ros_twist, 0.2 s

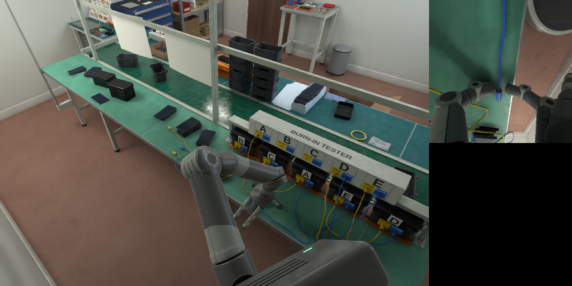R 317 -455 757, 25 2 -97, 5 100 4, 17, tips 0 -21 158, 30 125 157, 0 19 160, -30 123 159. Base. Camera -42 220 1868, 49 -55 -68, -76 -65 -3

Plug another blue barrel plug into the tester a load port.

twist: {linear: {x: -0.001, y: -0.001, z: -0.011}, angular: {x: 0.00, y: 0.00, z: 0.00}}
gripper: {position: 0.016}
thumb: {thumb_x: 0.000, thumb_y: 0.000, thumb_z: 0.000}
index: {index_x: 0.000, index_y: 0.000, index_z: 0.000}
middle: {middle_x: 0.000, middle_y: 0.000, middle_z: 0.000}
ring: {ring_x: 0.000, ring_y: 0.000, ring_z: 0.000}
cmd_vel: {linear: {x: 0.000, y: 0.000}, angular: {z: 0.00}}
